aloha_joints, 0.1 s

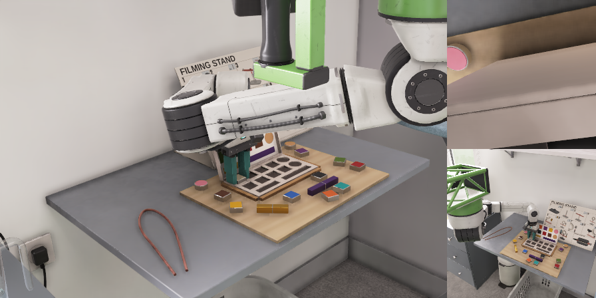R joints -41 78 95 88 -78 -85 -50, 827 -55 32, 0 0 -100, 4 -100 0, 31. Torso joints 375. Base. Camera -84 725 609, 72 -58 -39, -65 -76 -5
[-0.707, 1.358, 1.656, 1.528, -1.361, -1.480, -0.879, 0.33, 0.375, 0.000, 0.000, 0.000]

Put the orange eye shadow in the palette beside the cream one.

[-0.707, 1.361, 1.652, 1.531, -1.364, -1.483, -0.880, 0.33, 0.375, 0.000, 0.000, 0.000]
